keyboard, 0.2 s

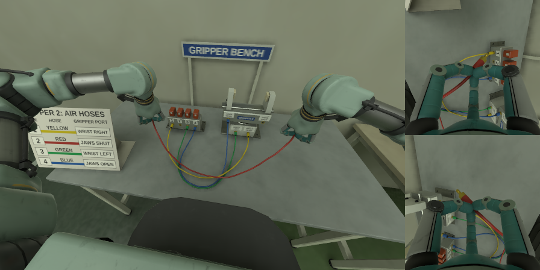R 354 378 357, 27 91 30, -52 40 -75, 2, tips 0 -8 130, 9 2 134, -9 2 135. L -217 379 448, -18 91 36, -29 -40 87, 2, tips 0 9 130, 9 -2 134, -9 -1 134. Base. Camera 610, 0 73 69, 100 0 0

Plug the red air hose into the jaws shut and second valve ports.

R> a16 r7 w16 k1 q7 j1 x2 L> d17 r8 w11 k2 e8 l1 x2
